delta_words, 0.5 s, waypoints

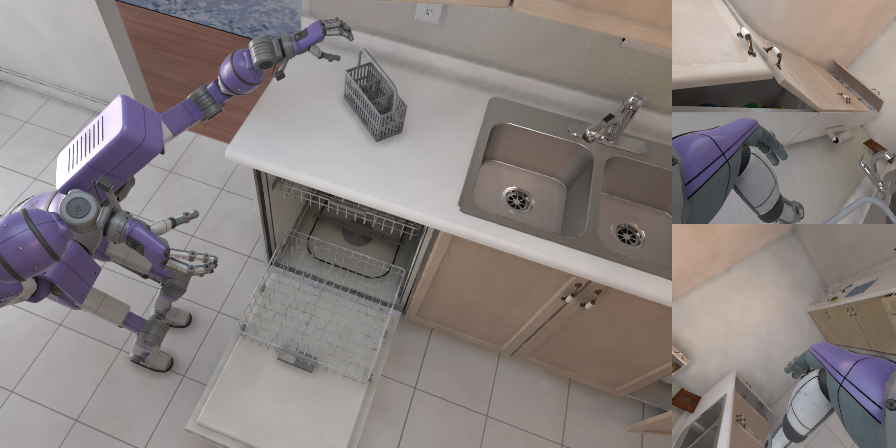R -230 851 501, 85 35 40, 42 0 -91, 96, tips 15 -12 123, 21 106 124, 4 106 125, -13 107 122. L 53 912 1164, 88 45 17, -44 89 -12, 58, tips 15 -10 124, 21 -83 125, 4 -84 125, -12 -84 122. Camera 2114, 3 84 53, 100 -4 0

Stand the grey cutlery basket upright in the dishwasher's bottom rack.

R right 0 tipaway 0 L right 70 down 44 away 12 tipnear 4 ccw 13 tipleft 18 open 1t500500500i500500500m500500500r500500500
